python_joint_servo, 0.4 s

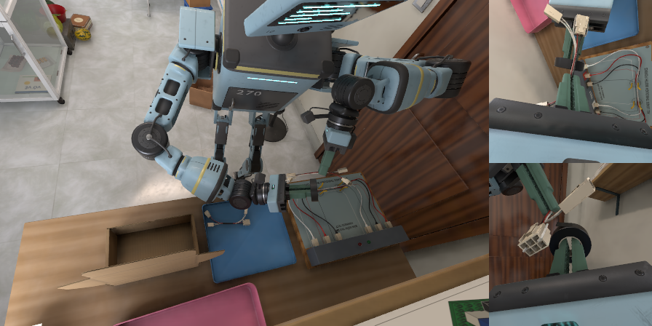R joints 96 25 -92 91 -126 -40 2, 527 82 296, 15 87 46, 91 -30 27, 6. L joints 153 33 -101 117 -90 77 -31, 491 96 356, 53 -6 -85, -76 41 -50, 3. Torso joints 415. Base. Camera 772 -244 860, -50 21 -84, 8 98 19
right.servo_j([1.680, 0.445, -1.609, 1.596, -2.194, -0.690, 0.031])
right.gripper.move(0.006)
left.servo_j([2.664, 0.570, -1.759, 2.039, -1.564, 1.352, -0.538])
left.gripper.move(0.003)
torso.move(0.415)
base.move(0.000, 0.000, 0.000)

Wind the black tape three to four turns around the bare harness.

right.servo_j([1.691, 0.475, -1.566, 1.620, -2.218, -0.651, -0.092])
right.gripper.move(0.030)
left.gripper.move(0.000)
